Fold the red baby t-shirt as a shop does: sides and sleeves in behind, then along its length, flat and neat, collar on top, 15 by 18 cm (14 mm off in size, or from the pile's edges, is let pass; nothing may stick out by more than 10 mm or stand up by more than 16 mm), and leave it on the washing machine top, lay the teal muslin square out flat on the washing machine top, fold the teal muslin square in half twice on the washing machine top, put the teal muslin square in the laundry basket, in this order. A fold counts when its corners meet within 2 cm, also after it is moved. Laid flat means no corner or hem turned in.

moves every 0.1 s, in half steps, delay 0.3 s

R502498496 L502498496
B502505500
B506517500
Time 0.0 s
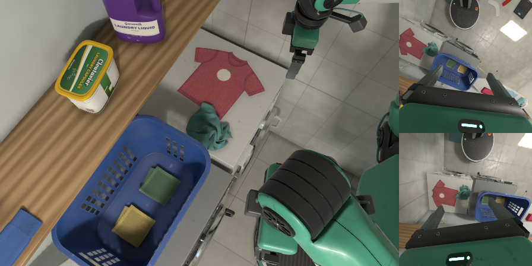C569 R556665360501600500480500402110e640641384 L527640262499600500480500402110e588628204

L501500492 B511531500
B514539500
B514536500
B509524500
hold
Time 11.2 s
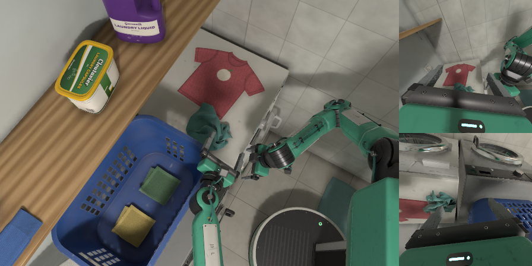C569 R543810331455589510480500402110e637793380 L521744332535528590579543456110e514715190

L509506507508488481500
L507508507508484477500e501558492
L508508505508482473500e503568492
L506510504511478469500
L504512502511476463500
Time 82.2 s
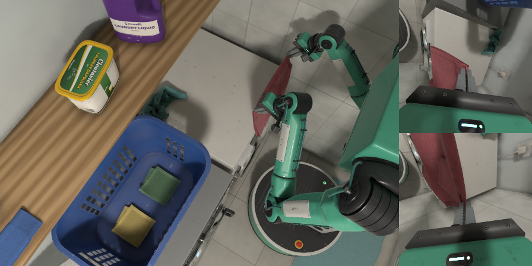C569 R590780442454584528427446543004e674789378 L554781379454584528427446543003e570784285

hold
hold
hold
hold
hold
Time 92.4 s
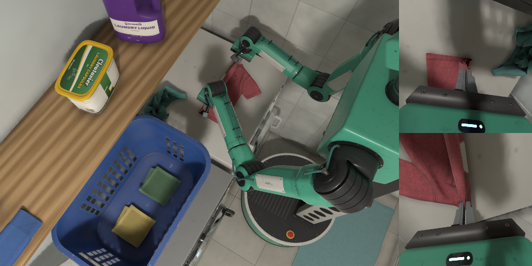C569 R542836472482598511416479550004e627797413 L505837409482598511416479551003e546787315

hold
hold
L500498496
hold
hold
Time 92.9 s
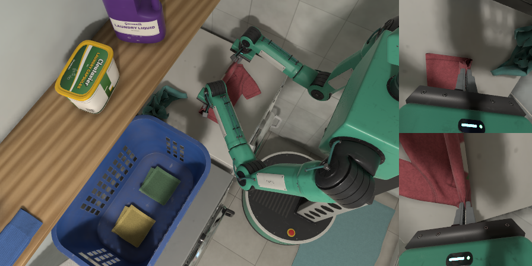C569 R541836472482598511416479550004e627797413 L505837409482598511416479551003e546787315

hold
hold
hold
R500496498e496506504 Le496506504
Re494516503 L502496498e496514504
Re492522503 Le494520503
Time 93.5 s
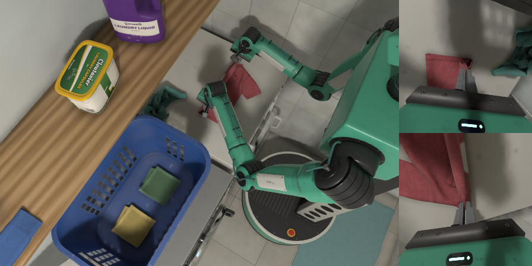C569 R541836472482598511416479550004e627797413 L505837409482598511416479551003e546787315

Re492526505 Le492524503
Re491530507 Le492528503
R502496498e489534507 Le492532505
Re487536507 L500496498e492534505
Re485538509 Le489534507
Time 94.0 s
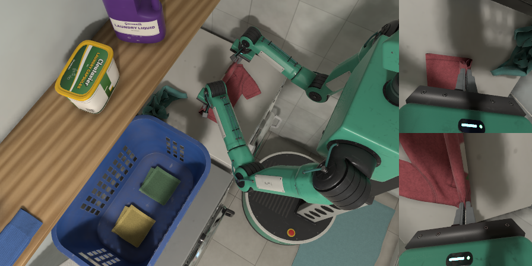C569 R541836472482598511416479550004e626803414 L505837409482598511416479551003e545793315

R500498498e485538509 Le489534507
Re485536511 Le489534507
Re485534511 Le489534507
Re485532509 L502498498e491530507
R500498498e485528509 Le491526507
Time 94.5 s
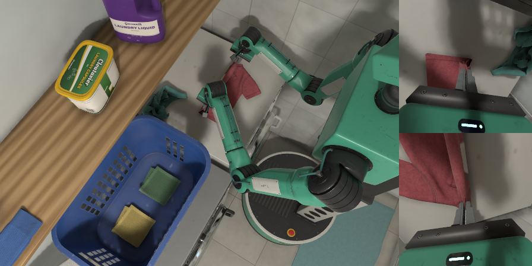C569 R541836472482598511416479550004e624813415 L504837409482598511416479551003e543802316

Re487524509 L502500498e491522507
Re489518507 Le493516507
hold
R502500498e494508503 Le498508506
hold
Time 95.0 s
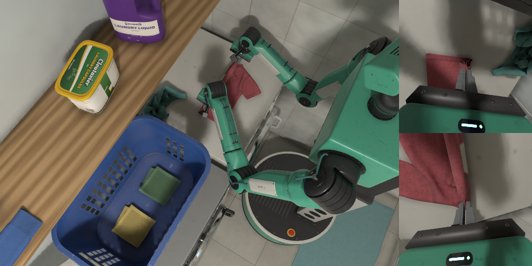C569 R541836472482598511416479550004e621821417 L504837409482598511416479551003e541809317

hold
hold
hold
hold
hold
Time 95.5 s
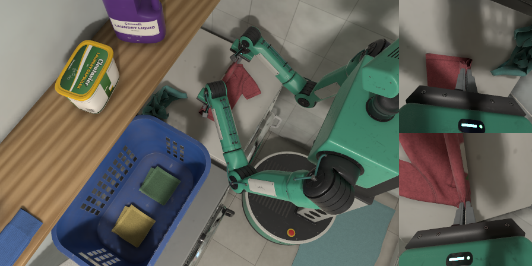C569 R541836472482598511416479550004e621822417 L505837409482598511416479551003e541811318

R496502502498500498500 L496502502498500498500
R490504505496500496500 L490506505496500496500
R483506511497500494500 L485506509497500494500
R481508512497500492500 L483508511497500492500
R481510512497500492500 L481508510495498492500
R479510512495500492500 L479510510495498492500
R477510512493500491500 L477510512495500492500
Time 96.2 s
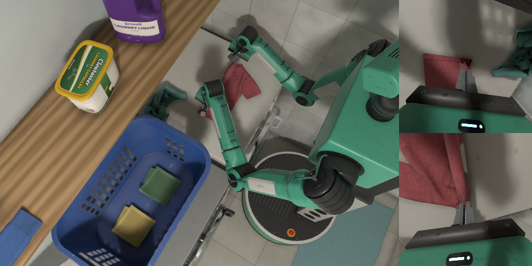C569 R539838474485599509415483551004e616820420 L502838411486599509416483551003e539808321

R477510514493500489500 L477512512495500490500
R475512514493500487500 L475512514493500487500
R475512514493500487500 L475514514491500487500
R475512514493500487500 L473514514491500487500
R477512514493500487500 L475512514493500487500
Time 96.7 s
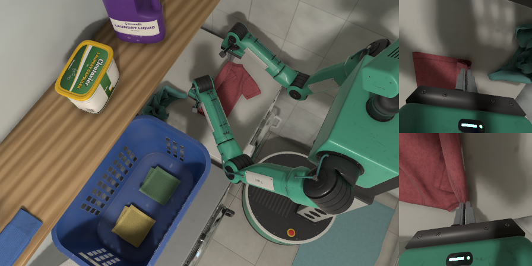C569 R531841478496600502414495551004e607814426 L495842415496600503414495551003e535802329

R477512512493500487500 L477512514493500487500
R479512512493500487500 L479512512493500487500
R481510510493500487500 L481512510493500487500
R483510511493500489500 L481510508493500487500
R485508507493500491500 L485508507495500490500
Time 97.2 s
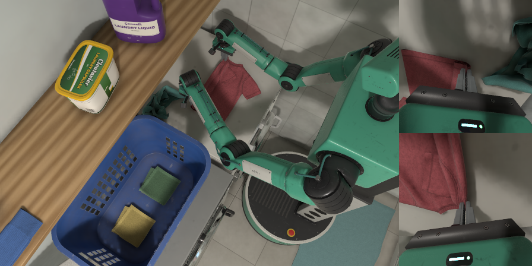C569 R525845481507600496414508551004e597805433 L489846419507600496414508551003e531791341

R490506505495500492500 L490506505497500494500
R494502501 L496502500498500496500
hold
hold
hold
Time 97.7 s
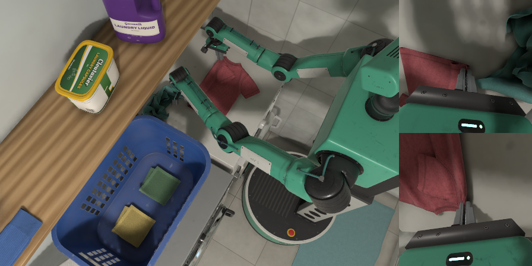C569 R521848484517598490416519550004e590797438 L484849422516598490416519551003e529777352

hold
hold
L504496494
hold
hold
hold
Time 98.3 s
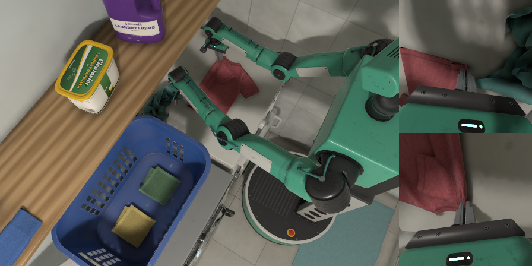C569 R521848484516598490416519550004e590797438 L484849422517598491416519551003e529777352

R498498500 L500498498500498502500
R492500503500500500509 L496498500500498504510
R487498507 L492496501501500506500
R487496507502500502526 L490494503505500506517
R488492505503500506500 L492494503505500508500
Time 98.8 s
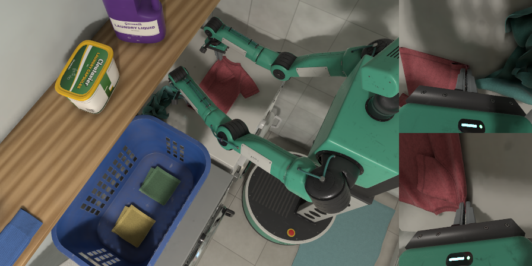C569 R520848485516598490416519550004e589795438 L484849422515598491415518550014e529777352

R492490503505500506500 L494490500505500510500
R496486502505500506500 L498484498505500508500
R498480498505500508500 L500478496503500506500
R500472496505500508500 L502472496504500504500
R502470498505500508504 L502468496504500504503
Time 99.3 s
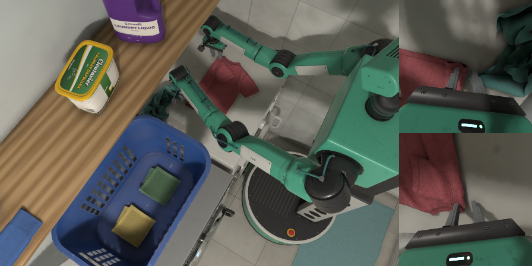C569 R517847487513599493415514551030e588794439 L481848423508600495414510550031e529781349

R502466498505500508500 L502468496504500504500
R500468496505500508500 L502468496502500504500
R500472496505500508500 L502472496502500504500
R502474498505500508500 L502476496504500504500
R504476496505500508500 L504478494504500504500
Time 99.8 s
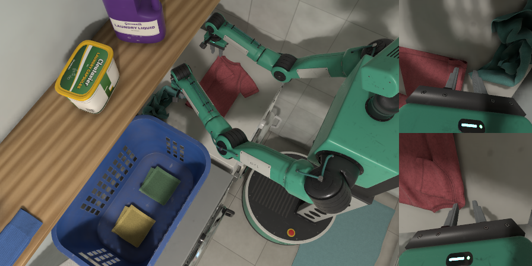C569 R517839487504600498414505551034e591799436 L481840423504600497414505551034e528784344

R509478493505500508500 L507478493504500504500
R509478489505500508500 L511478491502500504500
R511478485505500508500 L511480491502500504500
R513480483505500508500 L513482489504500504500
R515482483505500508500 L515484487504500504500
